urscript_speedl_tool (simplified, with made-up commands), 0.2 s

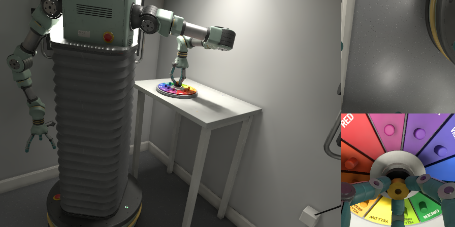R 95 365 1393, 0 100 0, -51 0 86, 21, tips 0 -19 145, 16 9 145, -16 9 146. L -692 832 1253, 0 100 0, 100 0 -5, 142, tips 0 82 147, 71 -41 147, -71 -41 147. Base. Camera 1288, 5 38 92, 99 -13 0

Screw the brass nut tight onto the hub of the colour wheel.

right: speedl(in_tool([-0.002, 0.002, 0.000, 0.00, 0.00, -0.07]), a=5)
right: rq_move(244)
right: set_thumb([0.000, -0.049, 0.025])
right: set_index([0.059, 0.030, 0.035])
right: set_middle([-0.060, 0.035, 0.035])
left: speedl(in_tool([0.000, 0.000, 0.000, 0.00, 0.00, 0.00]), a=5)
left: rq_move(0)
left: set_thumb([0.000, 0.000, 0.000])
left: set_index([0.000, 0.000, 0.000])
left: set_middle([0.000, 0.000, 0.000])
set_base([0.000, 0.000, 0.00])
